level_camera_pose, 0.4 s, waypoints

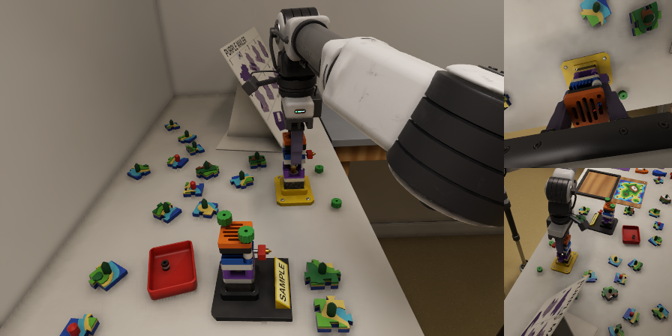R 71 289 540, 0 100 0, 1 0 100, 42. Base. Camera 386, -3 51 86, 100 5 0
R518572385500600500501500600042 B500500500

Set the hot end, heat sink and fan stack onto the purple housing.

R519572385499600500500500600039
